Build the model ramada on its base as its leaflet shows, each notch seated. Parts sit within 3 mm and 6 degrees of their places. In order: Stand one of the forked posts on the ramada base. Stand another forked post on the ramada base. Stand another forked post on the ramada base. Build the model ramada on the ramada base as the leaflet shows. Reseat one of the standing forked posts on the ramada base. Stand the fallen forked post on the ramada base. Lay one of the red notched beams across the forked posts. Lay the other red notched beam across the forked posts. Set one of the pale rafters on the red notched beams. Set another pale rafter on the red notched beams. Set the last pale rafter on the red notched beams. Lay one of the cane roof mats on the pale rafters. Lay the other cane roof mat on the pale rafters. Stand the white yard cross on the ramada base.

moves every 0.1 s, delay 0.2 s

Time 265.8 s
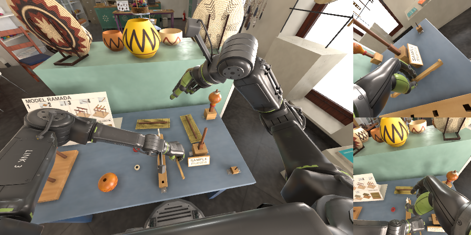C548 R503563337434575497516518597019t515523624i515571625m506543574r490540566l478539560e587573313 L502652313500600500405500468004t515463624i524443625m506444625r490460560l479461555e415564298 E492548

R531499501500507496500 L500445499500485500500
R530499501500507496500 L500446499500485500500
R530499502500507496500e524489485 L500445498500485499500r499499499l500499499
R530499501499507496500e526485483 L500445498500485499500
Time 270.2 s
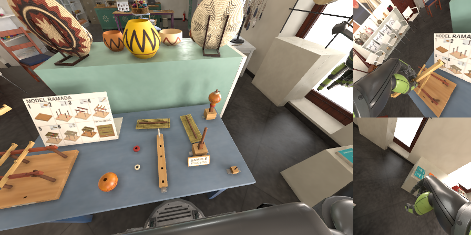C548 R655568352495599510599503516019t515523624i515571625m506543574r490540566l478539560e629555276 L347574302496600501596504471004t515463625i524444625m508445626r490457556l478458551e368551222 E492548

R513527500497507498500 L500553499500485500500
R509529500497507498500 L500553500500485501500
R506530500497507499500e500504502 L500553500500485501500e500497519
R504527500497507499500e497507506 L500547499501487500500e500496520
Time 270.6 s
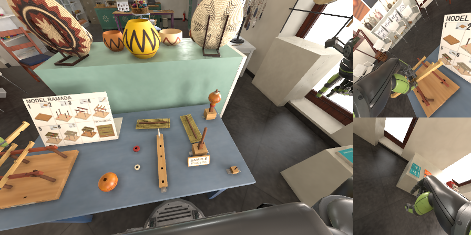C548 R663578352498600505600502506019t515523624i515571625m506543574r490540566l478539560e627557278 L346597302496600500600504493004t515463625i524444625m507445625r490457556l478458551e368552223 E492548

R502520499497506499500 L500535500501490500500e500498517
R500514499498503500500 L500525498500494500500
R500507498499502500500 L500514498500497500500
R499503498 L500506498
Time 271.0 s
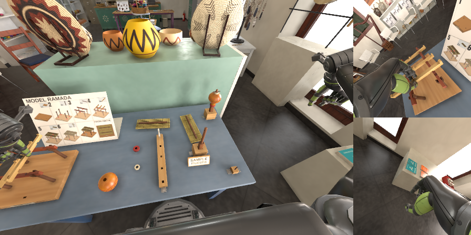C548 R665590352500600500600500496019t515523624i515571625m506543574r490540566l478539560e626560280 L346618302495600499599505513004t515463625i524444625m507445625r490457556l478458551e368551231 E492548

hold
R500499499
L500499500
hold
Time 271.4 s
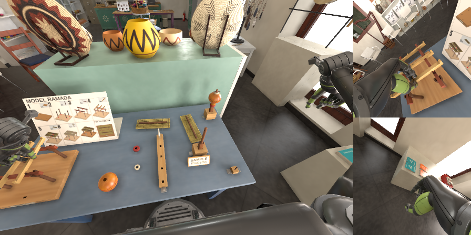C548 R665593352500600499600500494019t515523624i515571625m506543574r490540566l478539560e626561280 L346622302495600499599505516004t515463625i524444625m507445625r490457556l478458551e368551233 E492548

hold
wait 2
R500499500
hold
hold
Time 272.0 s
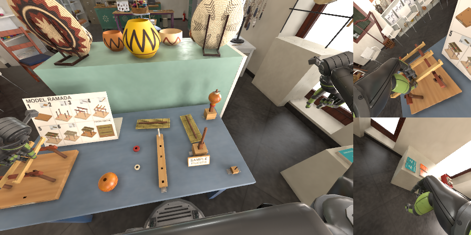C548 R665593352500600499600500494019t515523624i515571625m506543574r490540566l478539560e626561280 L346622302495600499599505516004t515463625i524444625m507445625r490457556l478458551e368551233 E492548

hold
Lt500484494m499509495l501501502
hold
hold
Ll501501501
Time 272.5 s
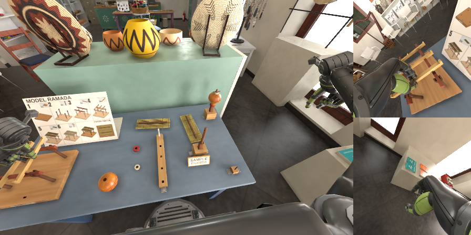C548 R665593352500600499600500494019t515523624i515571625m506543574r490540566l478539560e625561281 L346622302495600499599505516004t515463625i524444625m507445625r490457556l478459551e368551233 E492548

Ll501501501
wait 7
L499500499
L499500499500501500500
L499501500499502500500
L498501500499502500500
L498501500499502500500
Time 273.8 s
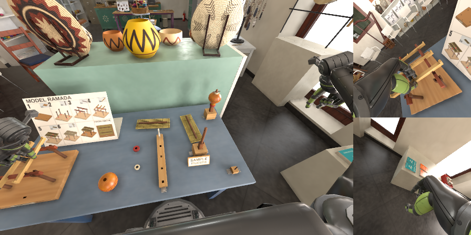C548 R665593352500600499600500494019t515523624i515571625m506543574r490540566l478539560e625561281 L346622302495600499599505515004t515463625i524444625m507445625r490457556l479460553e368551233 E492548

L499501500499502499500
L499502500499502499500
L499504500
L500505499
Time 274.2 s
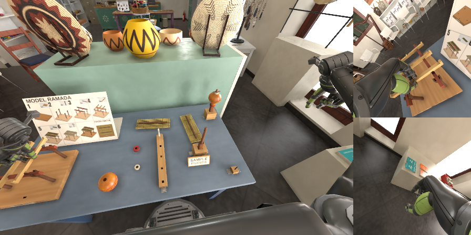C548 R665593352500600499600500494019t515523624i515571625m506543574r490540566l478539560e625561281 L345623303496600497599504512004t515463625i524444625m507445625r490457556l479460553e368551234 E492548

L500506499
L500507499
L500507499
L500505499
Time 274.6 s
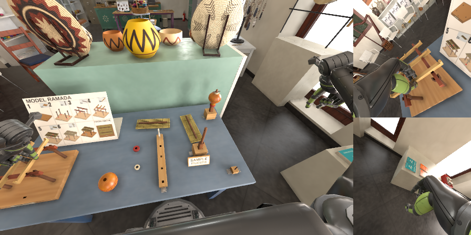C548 R665593352500600499600500494019t515523624i515571625m506543574r490540566l478539560e625561281 L345626303496600497599504511004t515463625i524444625m507445625r490457556l479460553e368552235 E492548

L500503500
hold
hold
hold
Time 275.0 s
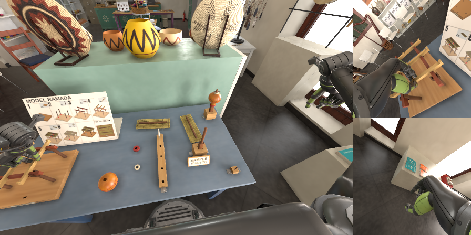C548 R665593352500600499600500494019t515523624i515571625m506543574r490540566l478539560e625561281 L345629303496600497599504511004t515463625i524444625m507445625r490457556l479460553e369552236 E492548

Lt500485494l500501501
Lt500493498i499503499m500504498
L499499498t500501500i500499500m500499500l500499500
Lt500502500i500497500m500497500l500499500
L500498499t500504500i500496500m500496500
Lt500509500i500490500m500489500r500502502l500500502
L500497500i500492500m500491500r500501504l500500503
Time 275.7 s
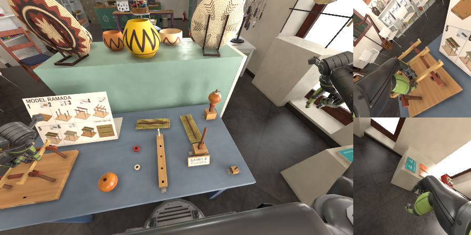C548 R665593352500600499600500494019t515523624i515571625m506543574r490540566l478539560e625561281 L345629303496600497599504511008t515465625i524442625m507443625r490457556l478460553e368552235 E492548

L500491499t500505500r500503505l500500503
L501483500500501500500r500501506l500500503
L504474502500503500500
L509468504500506500500r500500504l501500502
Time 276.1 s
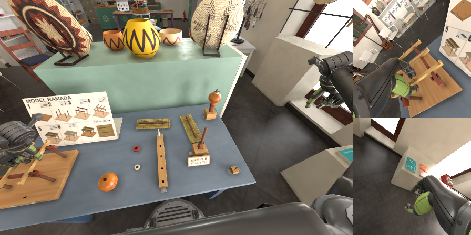C548 R665593352500600499600500494019t515523624i515571625m506543574r490540566l478539560e625561281 L345627303496600497599504511025t515473625i524434625m507433625r490459559l478460556e368552235 E492548

L521470513501510500500
L533478521500514500500r500500502l501500501
R500499499 L541488527500517500500l500500501
L543497529500517500500r500500501
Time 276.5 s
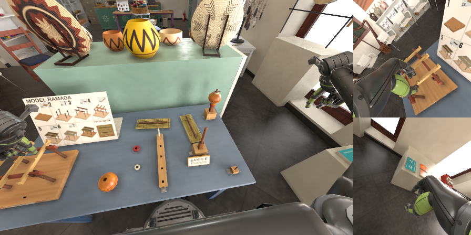C548 R665593352500600499600500494019t515523624i515571625m506543574r490540566l478539560e626561281 L348616305496600498600504504025t515473625i524433625m507433625r490460564l478460558e368551233 E492548

L542503528500516499500l500501501e505492527
L542506527500516499500
L541507527500517499500
L541509527500517499500
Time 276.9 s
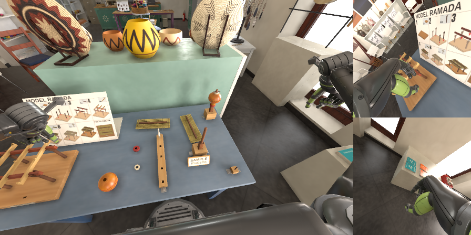C548 R665593352500600499600500494019t515523624i515571625m506543574r490540566l478539560e625561281 L366612317495600498598504479025t515473625i524433625m507433625r490460566l478460559e370548242 E492548

L541508527501516499500
L542508527501517499500
L542508528501517499500e515497532
L541509528500516499500
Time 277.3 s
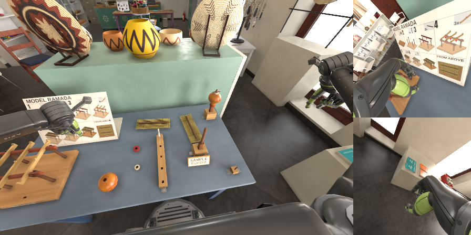C548 R665593352500600499600500494019t515523624i515571625m506543574r490540566l478539560e625561280 L387617331496600499588503453025t515474625i524433625m507433625r490460566l478461560e373547255 E492548

L541508528500516500500
L541508527500517500500
L541508526501517499500
L541508527501517499500
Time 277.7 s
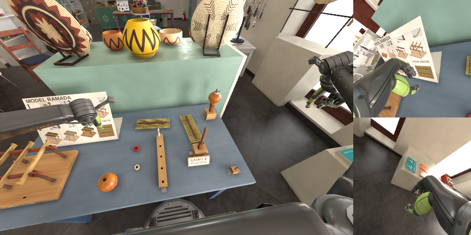C548 R665593352500600499600500494019t515523624i515571625m506543574r490540566l478539560e625561280 L406621344497600500573502432025t515473625i524433625m507433625r490460566l478461560e380546269 E492548

L541508527500516499500
L541508527500516499500
L541508527500517499500
L541508527501517499500
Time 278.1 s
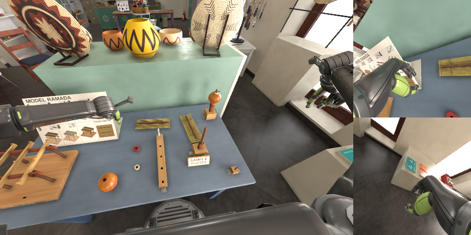C548 R665593352500600499600500494019t515523624i515571625m506543574r490540566l478539560e625561280 L424625357498600500554501416025t515473625i524433625m507433625r490460566l478461560e390549282 E492548

L540509527501516500500
L540510527500516500500
L540513526500516499500
L537515525501516499500
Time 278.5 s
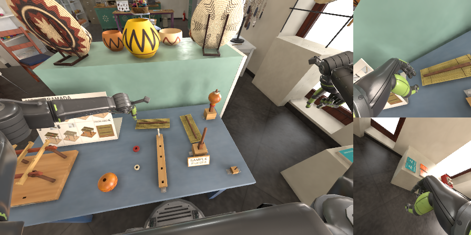C548 R665593352500600499600500494019t515523624i515571625m506543574r490540566l478539560e625561280 L442629369499600500530501405025t515473625i524433625m507433625r490460566l478461560e402552292 E492548

L528517519501513500500
L518516513501509500500
L508512506
L502508501
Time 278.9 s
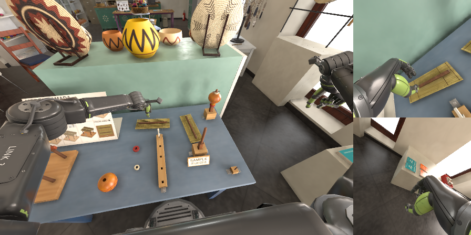C548 R664593352500600499600500494019t515523624i515571625m506543574r490540566l478539560e625561280 L459636380499600500508500400025t515473625i524433625m507433625r490460566l478461560e415559299 E492548

hold
L499500499500500500500
L499499499
hold
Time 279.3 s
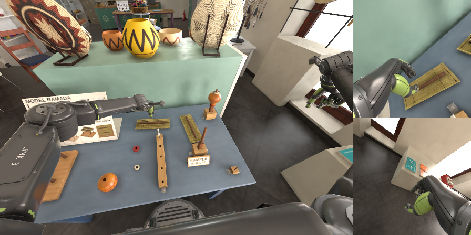C548 R664593352500600499600500494019t515523624i515571625m506543574r490540566l478539560e625561280 L461640382499600500504500400025t515473625i524433625m507433625r490460566l478461560e419562300 E492548

hold
hold
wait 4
L497507498t500499500i500501500m500501500
L496518497
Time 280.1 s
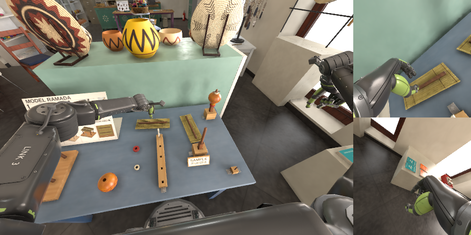C548 R664593352500600499600500494019t515523624i515571625m506543574r490540566l478539560e625561280 L461641382499600500504500400025t515473625i524433625m507433625r490460566l478461560e419562300 E492548

L496528497500499499500
L496533498
L497530498
L499522498
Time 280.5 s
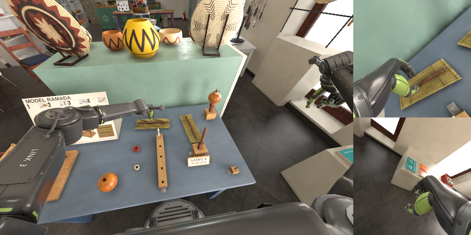C548 R664593352500600499600500494019t515523624i515571625m506543574r490540566l478539560e625561280 L460648382500600500505500400024t515473625i524434625m507434625r490460566l478461560e420566300 E492548

L499513498
L500507498
hold
hold
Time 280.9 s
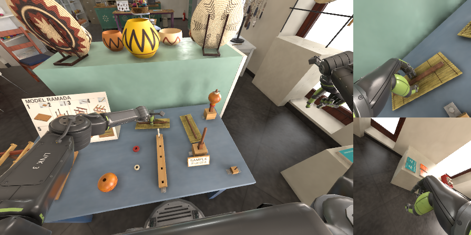C548 R664593352500600499600500494019t515523624i515571625m506543574r490540566l478539560e625561280 L460659381500600500505500400023t515473625i524434625m507434625r490460566l478461560e423573300 E492548

L499499499
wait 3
Lt500494500i500504500m500505500
hold
Li500505500m500505500
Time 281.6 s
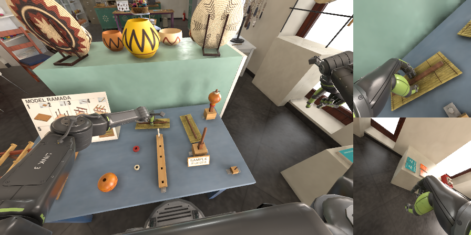C548 R664593352500600499600500494019t515523624i515571625m506543574r490540566l478539560e625561280 L460660381500600500505500400023t515472625i524434625m507434625r490460566l478461560e424574300 E492548

Lt500495500i500505500m500505500
Lt500495500i500505500m500505500
Lt500495500i500505500m500505500
Lt500496498i500501499m499502499
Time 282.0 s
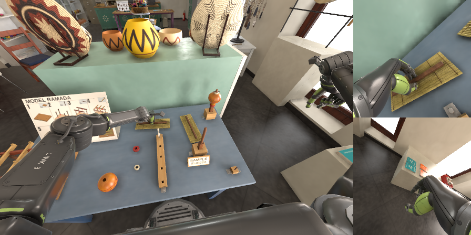C548 R664593352500600499600500494019t515523624i515571625m506543574r490540566l478539560e625561280 L460660381500600500505500400010t515466625i524440625m507440625r490460566l478461560e424574300 E492548

Lt501489496i499504498m499504497r500500498l500499498
Lt501483493i498507497m499507496r500500497l501500497
Lt502483493l501499497
L499494499t502484494i499508497m500508496r500500497l501499497
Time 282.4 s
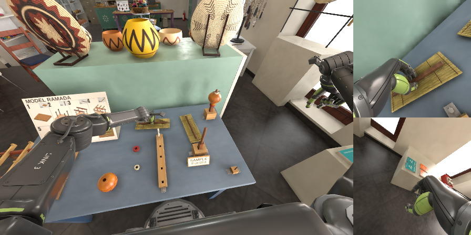C548 R664593352500600499600500494019t515523624i515571625m506543574r490540566l478539560e625561280 L460660381500600500505500400008t515464624i524441625m506442625r490460565l478461559e424574300 E492548

L499487499r500500497
L503478498500501500500l500500498
L509470496500505500500t501484495m499508497r500500497l500500498
L514464493500509500500e493476503
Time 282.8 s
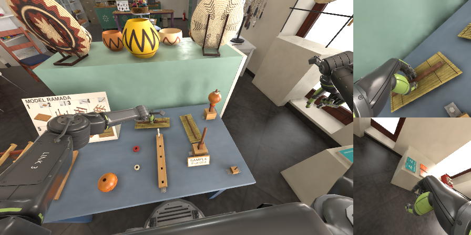C548 R664593352500600499600500494019t515523624i515571625m506543574r490540566l478539560e625561280 L460656381500600500505500400007t515464624i524442625m507442625r490460561l479460555e423573300 E492548

L520460491500513500500r500499497l500499498e494471502
L524457490500515500500e496472502
L525458490500515500500
L526459490499515500500r499499499l500499498
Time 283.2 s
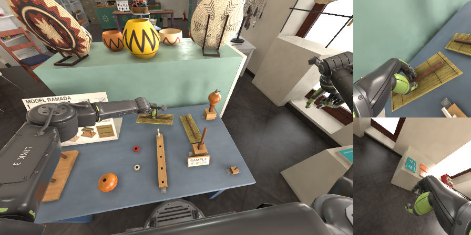C548 R664593352500600499600500494019t515523624i515571625m506543574r490540566l478539560e625561280 L467641379500600500489500401007t515464624i524442625m507442625r491459558l479459553e419563300 E492548

L526459489499516500500
L527458489500516500500
L526459489500515500500r500499499
L524464490500514499500
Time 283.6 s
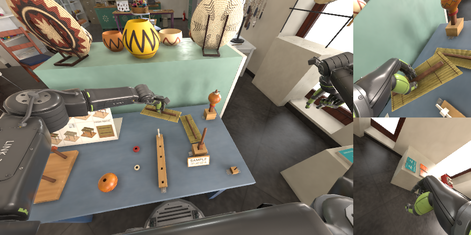C548 R664594352500600499600500494019t515523624i515571625m506543574r490540566l478539560e625561280 L478626375500600500469500405007t515464624i524442625m507442625r490459557l478458551e418552301 E492548

L518472492500511499500
L510482495500506500500
L504491497
L500498498499501500500
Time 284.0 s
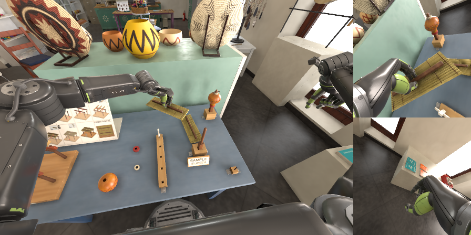C548 R664593352500600499600500494019t515523624i515571625m506543574r490540566l478539560e625561280 L488611372500600500450500413007t515464624i524442625m507442625r490458556l478458551e419545301 E492548

hold
hold
L499498499
B500502503
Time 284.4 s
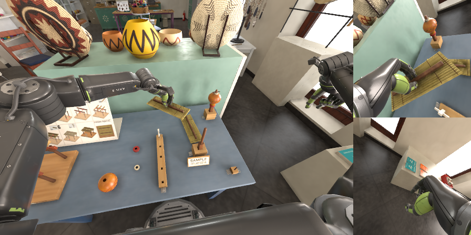C548 R664593352500600499600500494019t515523624i515571625m506543574r490540566l478539560e625561280 L489609371500600499448499415007t515464624i524442625m507442625r490458556l478458551e420545301 E492548

B500509511
B499519523
B498530536
B497539547
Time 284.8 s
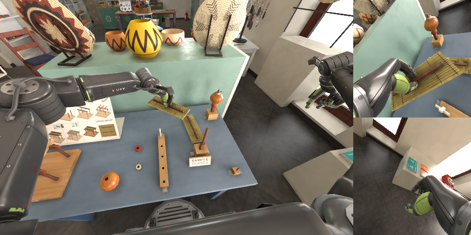C548 R664594352499600499600501494019t515523624i515571625m506543574r490540566l478539560e625561278 L488609371499600499448499415007t515464624i524442625m507442625r490458556l478458551e419545302 E492548

B496546556
L498499498501500499500 B495552563
B494557569
B494559573
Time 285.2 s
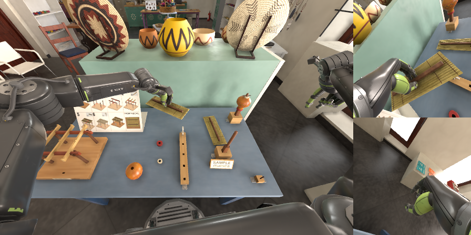C548 R663593352500600499600500494019t515523624i515571625m506543574r490540566l478539560e629561276 L488609371500600499448499414007t515464624i524442625m507442625r490458556l478458551e423545302 E492548

L500498497 B494561575
B494561575
B494559573
B494556568
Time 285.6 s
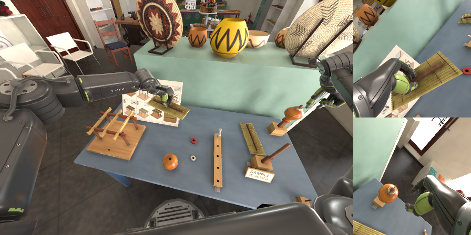C548 R664593351500600499600500494019t515523624i515571625m506543574r490540566l478539560e625561279 L489609371500600500448500415007t515464624i524442625m507442625r490458556l478458551e419545300 E492548

B495551562
B496544554
B497536544
B498526532
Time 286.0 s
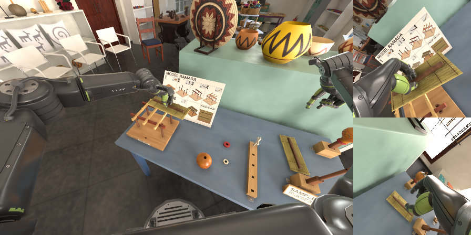C548 R665593351500600499600500494019t515523624i515571625m506543574r490540566l478539560e630561277 L490609371501600500448500415007t515464624i524442625m507442625r490458556l478458551e425545303 E492548

B499517521
L503499499500500501500 B500507510
hold
hold
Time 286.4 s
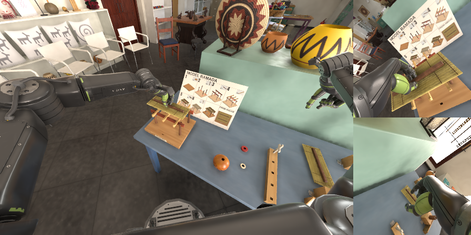C548 R665593352500600499600499494019t515523624i515571625m506543574r490540566l478539560e627561280 L490609371501600500448500415007t515464624i524442625m507442625r490458556l478458551e421545301 E492548

hold
L497498499
hold
hold
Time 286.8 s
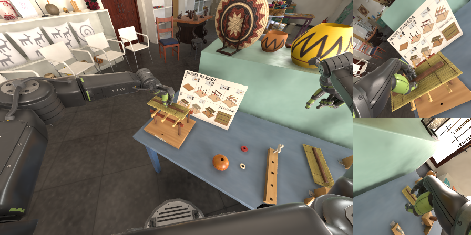C548 R664594352500600499600500494019t515523624i515571625m506543574r490540566l478539560e624561279 L489609371499600500448500415007t515464624i524442625m507442625r490458556l478458551e419545301 E492548

hold
hold
hold
L496507497
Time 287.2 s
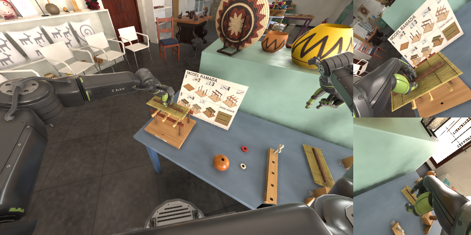C548 R665593352500600499600500494019t515523624i515571625m506543574r490540566l478539560e625561280 L489609371500600500448500415007t515464624i524442625m507442625r490458556l478458551e420545301 E492548

L493515495501500500500
L494519495
L497518497
L499513498500500501500
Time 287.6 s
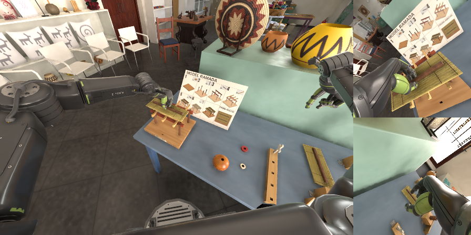C548 R664593352500600499600500494019t515523624i515571625m506543574r490540566l478539560e625561280 L487613370500600501448500415007t515464624i524442625m507442625r490458556l478458551e418546301 E492548

L500507499
hold
hold
hold
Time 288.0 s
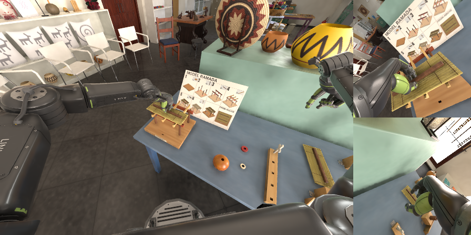C548 R664594352500600499600500494019t515523624i515571625m506543574r490540566l478539560e625561279 L487619370499600501448500415007t515464624i524442625m507442625r490458556l478458551e419549301 E492548

Lt502484494i498508497r500499500l501501502
hold
hold
Ll501501501
hold
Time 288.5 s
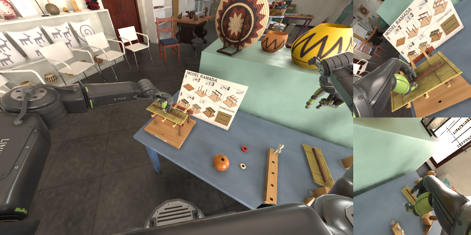C548 R664593352500600499600500494019t515523624i515571625m506543574r490540566l478539560e625561280 L487619370499600501448500415007t515464624i524442625m507442625r490457556l479459552e419549301 E492548

Ll501501501
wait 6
L499500499
L499501499500501499500
L499503499
L499504500
L500506500500501500500
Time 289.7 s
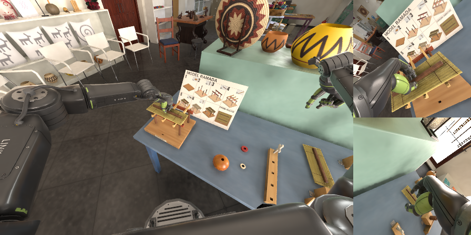C548 R664593352500600499600500494019t515523624i515571625m506543574r490540566l478539560e625561280 L487619370499600501447500415007t515464624i523442625m507442625r490457556l479460553e419550301 E492548

L500506499
L499506498
L499506499
L499505499
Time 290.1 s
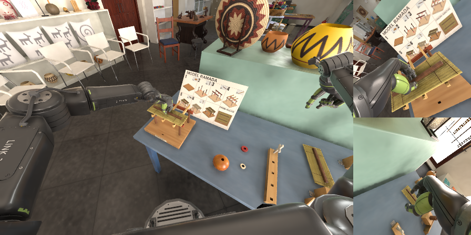C548 R664593352500600499600500494019t515523624i515571625m506543574r490540566l478539560e625561280 L488622371499600500446500416007t515464624i523442625m507442625r490457556l479460553e419552301 E492548

L499503499
hold
hold
hold
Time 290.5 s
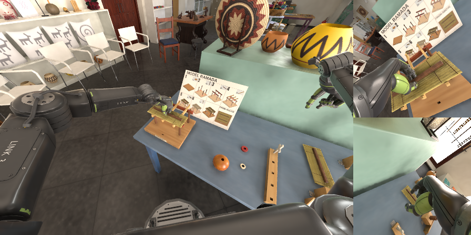C548 R664593352500600499600500494019t515523624i515571625m506543574r490540566l478539560e625561280 L487625371500600500447500415007t515464624i523442625m507442625r490457556l479460553e420553301 E492548

Lt501492497i499504498m500504498l500501501
L499498498t501500500i500501500m500501500l500500501
L499497498t500502500i500498500m500498500l500499500
Lt500503500i500496500m500496500l500499500
L499497499i500497500
R499499498 L499496499i500499500
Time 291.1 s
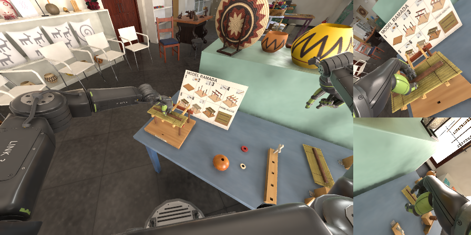C548 R664593352500600499600500494019t515523624i515571625m506543574r490540566l478539560e625561280 L487624371499600500447500415011t516466624i523440625m507440625r490457556l479460553e419553301 E492548

R502503494500501500500 L499490499t500501500r500502503l501501502
R506509489500502500500 L500483499t500501500r500501503l501501504
R510515483500504500500 L500476501500498499500r500502507l500501504
R514522478500505500500 L501473503499496498500i500499500l500500503
